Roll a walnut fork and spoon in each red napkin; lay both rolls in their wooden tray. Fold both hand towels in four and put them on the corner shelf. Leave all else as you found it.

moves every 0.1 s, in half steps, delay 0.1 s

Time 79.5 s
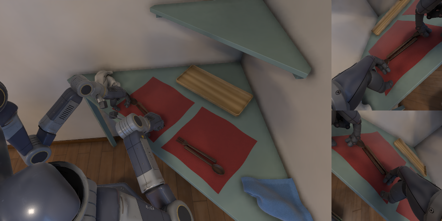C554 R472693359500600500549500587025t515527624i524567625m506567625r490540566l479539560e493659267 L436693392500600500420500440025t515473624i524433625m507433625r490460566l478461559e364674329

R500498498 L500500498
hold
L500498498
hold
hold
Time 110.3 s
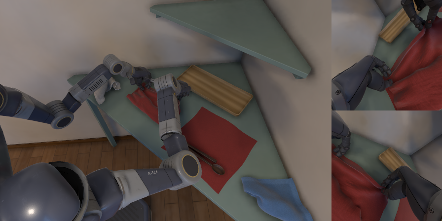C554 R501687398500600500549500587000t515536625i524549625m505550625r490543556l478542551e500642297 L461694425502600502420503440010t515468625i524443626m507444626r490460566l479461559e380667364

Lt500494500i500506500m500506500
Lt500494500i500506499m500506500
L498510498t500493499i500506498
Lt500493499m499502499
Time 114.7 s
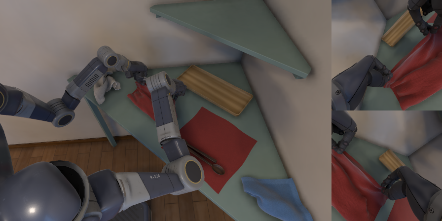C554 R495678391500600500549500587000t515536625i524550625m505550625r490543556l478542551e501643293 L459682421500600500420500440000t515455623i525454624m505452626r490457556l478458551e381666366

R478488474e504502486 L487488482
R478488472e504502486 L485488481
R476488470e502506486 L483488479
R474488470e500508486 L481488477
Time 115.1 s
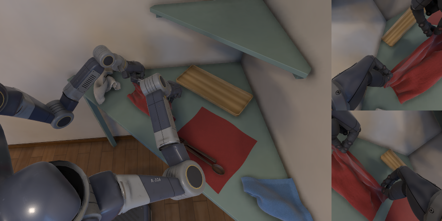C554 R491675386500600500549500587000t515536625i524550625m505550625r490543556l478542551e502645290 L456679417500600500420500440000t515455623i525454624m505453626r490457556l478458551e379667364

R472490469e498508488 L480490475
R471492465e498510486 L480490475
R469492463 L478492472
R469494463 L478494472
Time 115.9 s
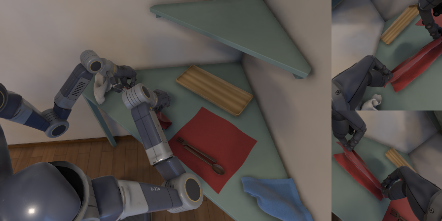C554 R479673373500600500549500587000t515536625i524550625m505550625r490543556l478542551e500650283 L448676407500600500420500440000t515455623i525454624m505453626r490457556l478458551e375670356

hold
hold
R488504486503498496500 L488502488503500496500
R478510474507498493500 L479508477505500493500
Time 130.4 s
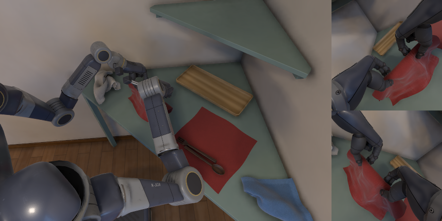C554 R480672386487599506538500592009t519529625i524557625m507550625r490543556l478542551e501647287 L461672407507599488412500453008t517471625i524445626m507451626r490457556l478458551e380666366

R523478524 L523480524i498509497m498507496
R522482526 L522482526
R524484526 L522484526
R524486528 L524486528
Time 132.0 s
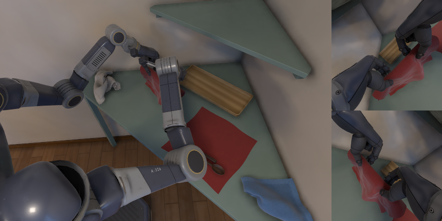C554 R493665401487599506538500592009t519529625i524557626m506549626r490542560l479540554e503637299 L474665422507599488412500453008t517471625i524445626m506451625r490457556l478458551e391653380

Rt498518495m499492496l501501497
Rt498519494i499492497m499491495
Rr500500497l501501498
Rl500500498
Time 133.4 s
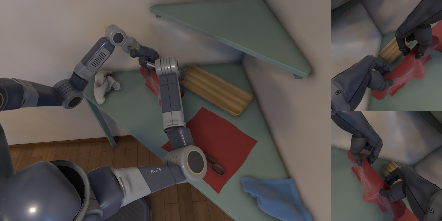C554 R493665401487599506538500592009t519530625i524557626m507549626r490543556l478542551e503637298 L474665421507599488412500453008t517471625i524445626m506451625r490457556l478458551e391654380

R488506484t497516496i499493498 L488508484
R486508484t497517495m498492496 L488506484
R486510486t497519494i498492497 L486510484
R486510486m498491495 L486510486
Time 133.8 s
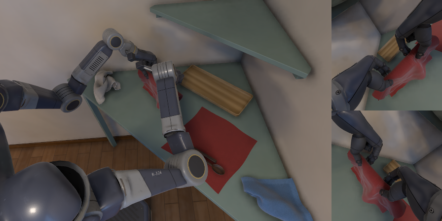C554 R490668397487599506538500592009t519529625i524557626m507549627r490543556l478542551e503639296 L471668418507599488412500453008t516471625i524445626m506451625r490457556l478458551e389657377

R486510484 L486510486
R486510484 L486508484
R486510484 L486510484
R485510481 L486510484
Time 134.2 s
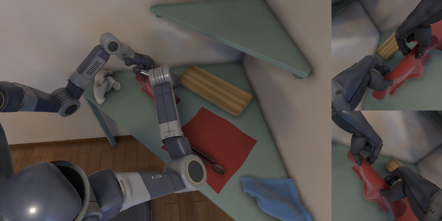C554 R488670395487599506538500592008t519530625i523557626m506549626r490543556l478542551e502642294 L469670415507599488412500453008t516471625i524445626m506451625r490457556l478458551e386660374

R485510481 L485512481
R486512484 L485512481
R484512483 L484512483
R485512481 L484512483
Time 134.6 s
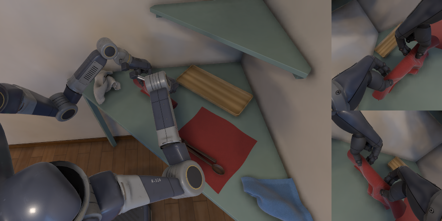C554 R484673391487599506538500592008t519530625i523557626m506549626r490543556l478542551e501645291 L465673411507599488412501453008t516471625i525445626m506451625r490457556l478458551e384663371

R485514481 L485514481
R485516481 L485514481
R483514481e498508488 L483514481
R483514479 L483516481
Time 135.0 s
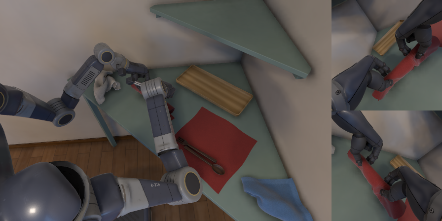C554 R481676387487599506538500592008t519530625i523557626m506549626r490543556l478542551e500648288 L462676408507599488412500453008t516471625i525445626m506451625r490457556l478458551e381666366

R483514479 L483516481
R488510486498498500500 L488510486
hold
hold
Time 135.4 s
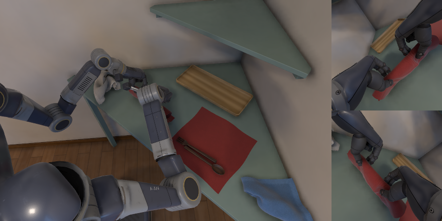C554 R478679384487599505538500593008t519530625i523557626m506549626r490543556l478542551e499650285 L459679404507599488412501453008t516471625i525445626m506451625r490457556l478458551e378668362

hold
hold
hold
R493508493 L493506493
R488518486 L488516488
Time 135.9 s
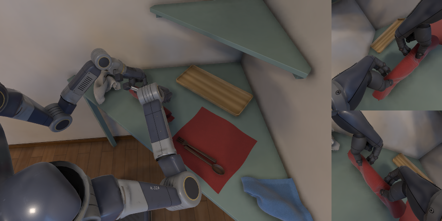C554 R478679384487599505538500593008t519530625i523557626m506549626r490543556l478542551e499650285 L459679405507599488412500453008t516471625i525445626m506451625r490457556l478458551e378668362

R486520484 L486520484
R488518484 L486518484
R486518484 L486518486
R488516486 L488518486
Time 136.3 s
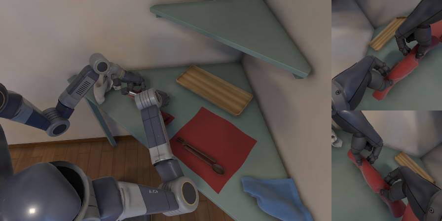C554 R476683381487599505538500593008t519530625i523557626m506549626r490543556l478542551e497653282 L457683402507599488412500453008t516471625i525445626m506451625r490457556l478458551e375670357

R488516486 L488516486
R486514486 L486514486
R486514484 L486514486
R488512484 L488512486
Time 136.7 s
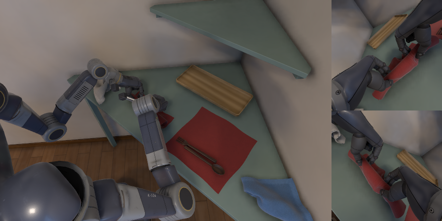C554 R473687378487599505538500593008t519530625i523557626m506549626r490543556l478542551e494656279 L454687399507599488412500453008t516471625i525445626m506451625r490457556l478458551e373672352

R488512486 L488512486
R488510486 L488512486
R488510486 L488512486
R488510486e494504487 L488510486
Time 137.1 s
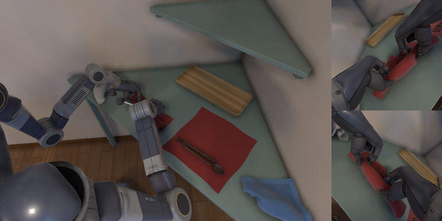C554 R471690375487599505538500593008t519530625i523557626m506549626r490543556l478542551e492659276 L452690396507599488412500453008t516471625i525445626m506451625r490457556l478458551e371673347

R488510486e494504487 L488508486
R486508486e492508487 L488508486
R488506486e492508489 L486508486
R488506486e494506489 L486510486
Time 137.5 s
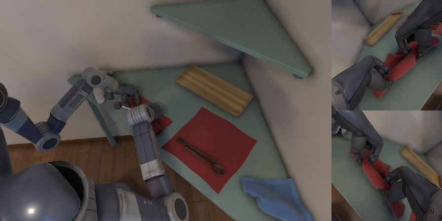C554 R468692373487599505538500593008t519530625i523557626m506549626r490543556l478542551e490660273 L449691393507599488412501453008t516471625i525445626m506451625r490457556l478458551e369674343

Re497504493 L491510491
R496500497500500500500t497518495
hold
hold
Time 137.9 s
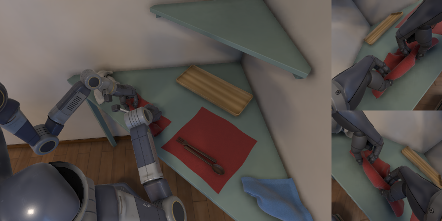C554 R467693371487599505538500593008t519530625i523557626m506550627r490543556l478542551e489662271 L448692392507599488412501453008t516471625i525445626m506451625r490457556l478458551e368674341

hold
hold
hold
R498500498
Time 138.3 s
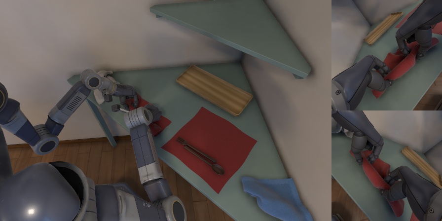C554 R467693371487599505538500592008t519530625i523557626m506550627r490543556l478542551e489662271 L448692392507599488412501453008t516471625i525445626m506451625r490457556l478458551e368674341

hold
R498500500
hold
hold
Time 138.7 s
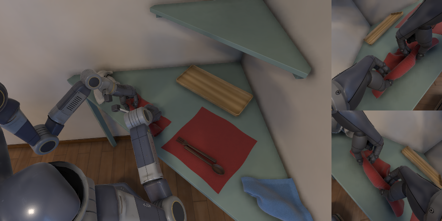C554 R467693371487599505538500593008t519530625i523557626m506550627r490543556l478542551e489662271 L448692392507599488412501453008t516471625i525445626m506451625r490457556l478458551e368674341

hold
hold
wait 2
L496502497
R498498498t497513496i500496498m500497497r500499502l500499501 L496500497t500487496i498504498m500502498r500501501l500500501
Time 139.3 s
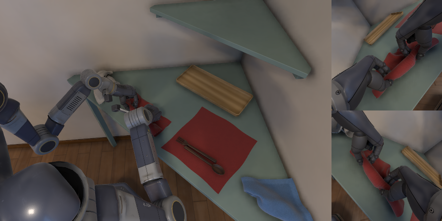C554 R467693371487599505538500593008t519530625i523557626m506550627r490543556l478542551e489662271 L448692392507599488412501453008t516471625i525445626m506451625r490457556l478458551e368674341

R498496498t496502499i500505500m501510499r500498506l501499503 L498500498t499497498i500494499m501489500r500501503l500500503
Rt496494499i501511500m500514498l501497506 Lt499505499i500486500m501482501r500503508l500501505
Rt496491499i500512499m500520499r500499508l501498505 Lt499508499i500486499m500479500r500502505
R500498500t497490499i500510499l500499503 L500498498t499509500i499489500m500486500r500501503
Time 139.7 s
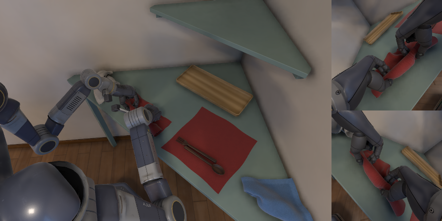C554 R467693371487599505538500593014t517531625i524563626m507557625r490541560l479540554e489662271 L448692392507599488412500453014t516470624i524439625m506442625r490458559l478459554e368674340

R500490500t499495500i500504500m500508501r500500504l500500502 L498490498t499504501i499496500m500494500r500500502l500500502
R498480498t500499500l500500502 L498480498t500501500m500499500
R498476498 L500476500r500500502
R500478498l500500502 L500478500r500500502l500500501
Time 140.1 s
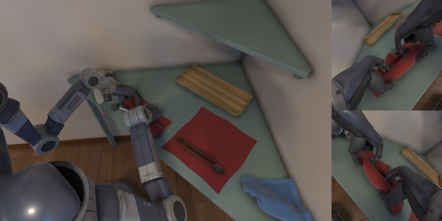C554 R467691371487599505538500593034t515522624i524572625m506571626r490540566l478539558e489661272 L448690391507599488412500453034t515478625i523429626m506429625r490459564l478459557e369674341

R500480500 L498478500r500500502
R500480500 L498480500
R502480500500502498500 L500482502502498502500l501502502
R506480501499504496500l501500500 L501482506504494503500
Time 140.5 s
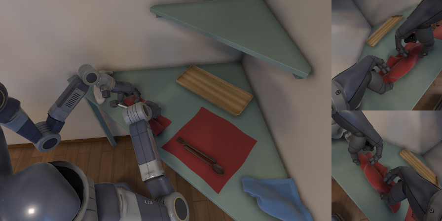C554 R467686371487599505538500593033t515523624i524571626m506571626r490541566l478539559e491660274 L448686392507599488412500453033t515477624i523429626m506429625r490459566l478459558e370674344

R514480502497504493500e519482521 L502482512506494503500l501501501
R519482505497504493500 L503484519505494505500
R527484508497506493500 L504484525505494505500
R533484509497506493500 L506484529506492503500e507492533
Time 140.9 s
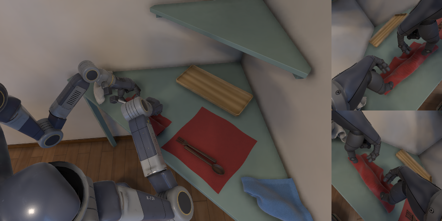C554 R470682372491600504541500591033t515523624i524571626m506571626r490541566l479539559e494657277 L448682395504600492414500449033t515477624i523429626m506429625r490459566l479461560e371673348

R535484510497504493500 L505486535508492503500
R535486510497504493500 L503488535506494503500
R523490506 L503492521504496503500
hold
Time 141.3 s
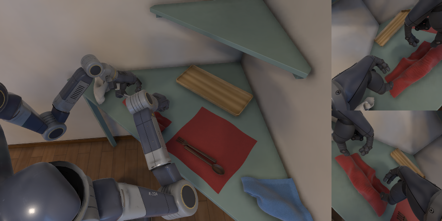C554 R478679374496600502544500590033t515523624i524571626m506571626r490541566l479539559e497653280 L449679402502600496416500445033t515477624i523429626m506429625r490459566l479461560e373671355

L498498498500500500500
hold
hold
R488502498500506498500t500496501i500504500m500504500 L485494504509498493500t500505501i500495500m500495500
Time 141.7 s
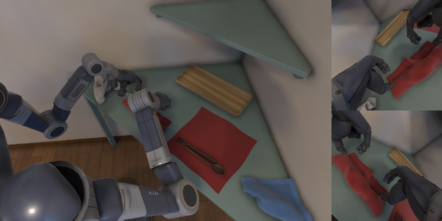C554 R479678374496600502544500590033t515523624i524571626m506571626r490541566l479539559e497653281 L450679403501600496417499444033t515477624i523429626m506429625r490459566l479461560e374671356

R478504499498512498500t500492501i500508500m500508500 L472486508517494484500t500509501i500492500m500491500
R474504498498512498500t500492500 L466482509519492481500t500508500m500492500
R474504498499514496500 L469484507521492483500
R476508498499514496500 L472486508521492483500
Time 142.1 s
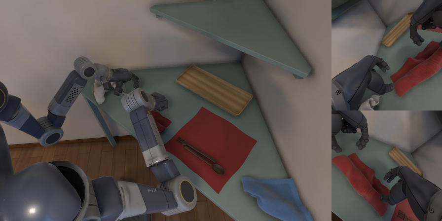C554 R476679374497600501549500587043t515518625i524576626m506576626r490541566l479539559e496654283 L446677405509600504419510442045t515483625i523424626m506423625r490459566l479461560e370673347

R478510499500514498500 L473486506521492483500
R480510501500514498500 L475486504521492483500
R478510501498512498500 L478486501519492483500
R477514503498512500500 L480486499519492483500
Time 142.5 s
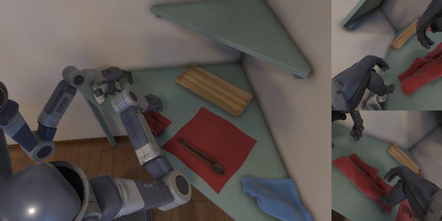C554 R471681374500600501559499581049t515514624i524579626m506579626r490541566l479539559e492655287 L440674407522595523426532441050t515486624i523421626m506420625r490459566l479461560e366675332

R477516504500512500500 L482488497519494483500
R475518504500512500500e487500520 L485488494519496483500
R477522504500512500500e487500518 L485488494517496480500
R483520503500512500500 L487488494517496480500
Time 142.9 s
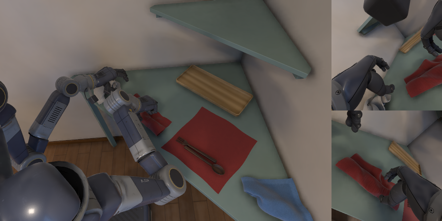C554 R466685375500600500567500575049t515514624i524579626m506579626r490541566l479539559e489656292 L437671408533587537434549443050t515486624i523421626m506420625r490459566l479461560e363673318

R488518502500512500500 L487490492515496480500
R494516501 L487490492515496480500
R498514500 L489490492517496482500
R500512498 L489492490517496482500
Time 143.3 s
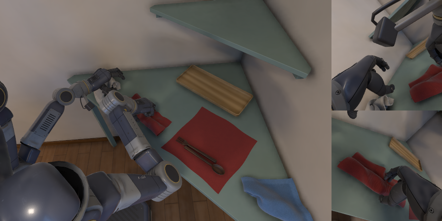C554 R463689376500600500572500569049t515514624i524579626m506579626r490541566l479539559e486656294 L434668407544576548444565448050t515486624i523421626m506420625r490459566l479461560e360669306

R500512498 L489492490515496482500
R498510498 L491494493510496485500
L492496497508498489500
R500502500 L495496495507498491500
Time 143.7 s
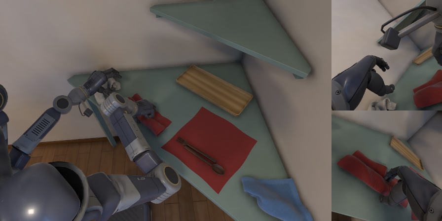C554 R463692376500600500572500569049t515514624i524579626m506579626r490541566l479539559e486657293 L432666406551564557455576454050t515486624i523421626m506420625r490459566l479461560e351666302

R500504500 L497496493507498491500
L495500493505498493500
R498502498 L495500493505498493500
R498504498 L497496495507498491500e421480581
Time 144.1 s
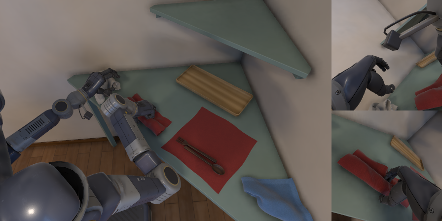C554 R463693376500600500572500569050t515514624i524579626m506579626r490541566l479539559e485658293 L431665405554558561460581458050t515486624i523421626m506420625r490459566l479461560e337664310

R500504498 L499494494510498489500
L499494494507500491500
R500500498 L499494494505500495500
hold
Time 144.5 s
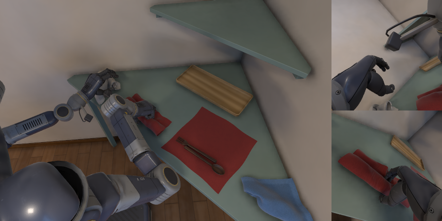C554 R463694377500600500572500570050t515514624i524579626m506579626r490541566l479539559e485658292 L430664405557551565466586462050t515486624i523421626m506420625r490459566l479461560e325660323

hold
hold
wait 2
L501498496
R501498496
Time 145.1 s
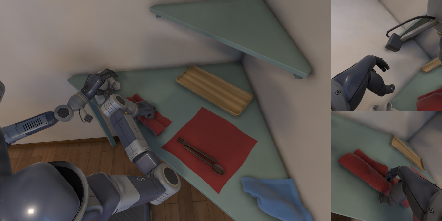C554 R463694376500600500572500570050t515514624i524579626m506579626r490541566l479539559e485658292 L430664405557550565467587463050t515486624i523421626m506420625r490459566l479461560e324660324

hold
hold
Rt500502500i500498500m500497500
Rt500506500i500495500m500494500
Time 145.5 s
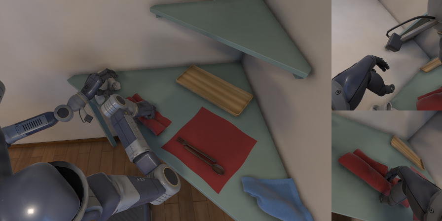C554 R463694376500600500572500570050t515514624i524579626m506579626r490541566l479539559e485658292 L431664404557550565467587463050t515486624i523421626m506420625r490459566l479461560e324660323

hold
Ri500494500m500494500
Rt500504500i500494500m500494500
Ri500494500m500494500
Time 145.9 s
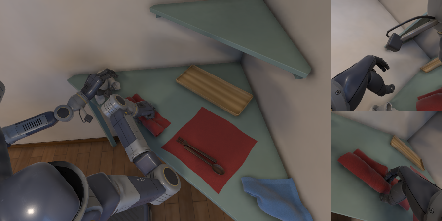C554 R463694376500600500572500570039t515520624i524574626m506573626r490541566l479539559e485658292 L431664404557550565467587463050t515486624i523421626m506420625r490459566l479461560e324660323

Rt500504500i500494499m500494499
Rt500504500i500494500m500494500
Rt500504500i500494500m500494500
Rt500504500m500495500
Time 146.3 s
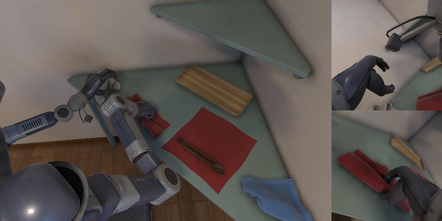C554 R463694376500600500572500570027t515523624i524567625m506565626r490541566l479539559e485658292 L431664404557550565467587463050t515486624i523421626m506420625r490459566l479461560e324660323

Rt500505500i499494500m500494500
Rt500505500i499494500m500494500
Rt500506500i500493500m500494500
Rt500503499i500492499m500492499
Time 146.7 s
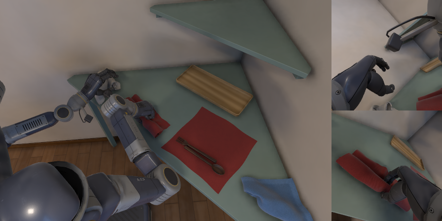C554 R463694376500600500572500570022t515524625i524562626m507560627r490541566l479539559e485658292 L431664404557550565467587463050t515486624i523421626m506420625r490459566l479461560e324660323

R500500498i500491499m500492498
Ri499491499m500497498
Ri499492499
Rt500505499i499491498
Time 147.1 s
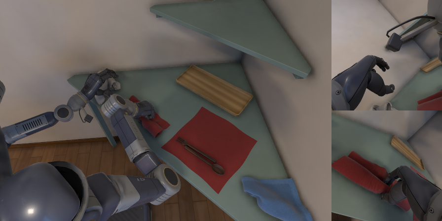C554 R463694376500600500572500570020t515522625i525556627m507556626r490541566l479539559e485658292 L431664404557550565467587463050t515486624i523421626m506420625r490459566l479461560e324660323

Rt500509499i499494498m499496499
Rt501514498i498492497m499494498r500500498l500500498
Rt502519496i497491496m499492497r500500497
Rt502520496i497490496m500492497l501500497
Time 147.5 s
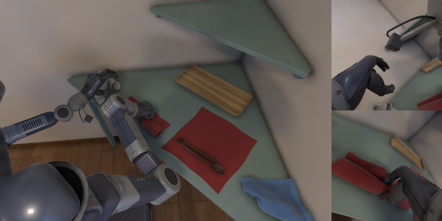C554 R463694376500600500572500569019t514521625i525554627m506555625r490541565l479539558e485658292 L431664404557550565467587463050t515486624i523421626m506420625r490459566l479461560e324660323

Rr500500497
Rr500500497l501501498
Rm499492497l500500498
Rr500500497l500500498
Rl500500498
Ri497490497m499491496r500501497l500501498
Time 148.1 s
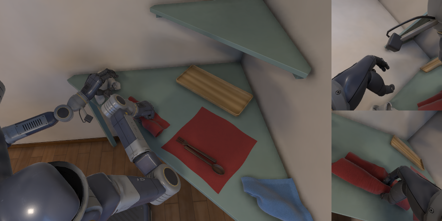C554 R463694376500600500572500569018t514522625i525554626m507555626r490540560l479539554e485658292 L431664404557550565467587463050t515486624i523421626m506420625r490459566l479461560e324660323

Rr500501497l500501498
Rt502520496l500501498
Rr500501498
R500498500l500501499
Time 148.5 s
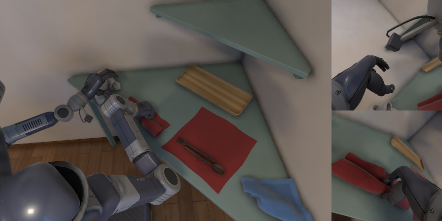C554 R463694376500600500572500569018t514522625i525554627m507555626r490541557l479541552e485658292 L431664404557550565467587463050t515486624i523421626m506420625r490459566l479461560e324660323

R502496500497500504500t502521495i497489496r499501499
R504492503493500505500r499501499
R503488505493500505500
R505486505493498505500
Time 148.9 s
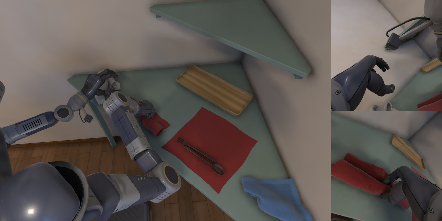C554 R464693377498600497572504569017t513522625i525553626m507555626r490542556l478542551e486657293 L431664404557550565467587463050t515486624i523421626m506420625r490459566l479461560e324660323

R507484507493498507500r500501500
R509482507495500507500
R509482507495500507500
R511480510493498507500
